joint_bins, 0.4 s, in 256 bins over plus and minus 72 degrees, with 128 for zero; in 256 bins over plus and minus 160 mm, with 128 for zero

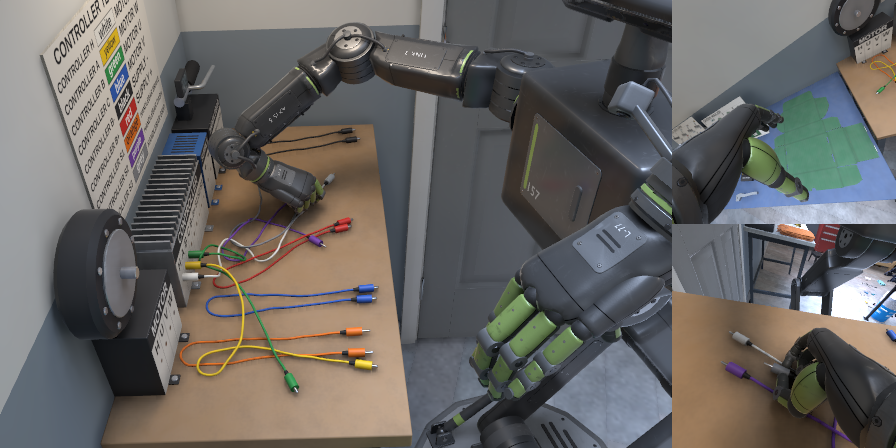R joints 93 48 -121 69 -63 105 55, 387 -413 865, -22 -36 -91, -86 52 0, 2, tips 18 35 106, 18 57 108, 6 46 62, -10 43 55, -22 42 50. L joints 23 119 18 118 116 -79 34, 330 333 1232, 0 0 -100, -100 0 0, 96, tips 15 12 123, 21 -106 124, 4 -106 125, -13 -107 122, -28 -104 102. Torso joints 402. Base. Camera 579 612 1634, -19 -76 -63, -96 26 -2

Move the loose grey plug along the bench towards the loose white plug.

127 127 128 127 128 128 127 0 127 122 132 127 134 132 128 128 127 128 128 128 128 129 128 128 128 128 128 128 128 128 255 128 128 128 128 128 128 128 128 128 128 128 128 128 128 128 128 128 128 128
